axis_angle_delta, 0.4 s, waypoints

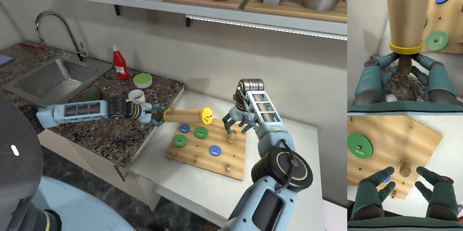R 617 -269 107, 0 0 -100, 41 -91 0, 44, tips 19 -29 131, 19 31 131, -19 31 131, -19 -30 131. L 557 52 135, 60 -49 -63, -78 -19 -59, 17, tips 18 16 131, 19 -16 131, -19 -20 131, -19 19 131. Base. Camera 92 -195 705, 63 26 -74, 35 -94 -3

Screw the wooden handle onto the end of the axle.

right position: 0.1 0.0 -3.7; rotation: 0.77 0.06 0.63 0.5; gripper: 2.7; thumb: 0.0 0.8 -0.1; index: 0.0 -1.1 -0.1; middle: 0.0 -1.1 -0.1; ring: 0.0 1.0 -0.1
left position: 0.0 0.0 0.1; rotation: -0.97 0.25 -0.01 0.6; gripper: 0.2; thumb: 0.0 -3.0 -1.7; index: 0.0 4.2 -3.0; middle: 0.0 4.7 -3.5; ring: 0.1 -4.5 -3.3
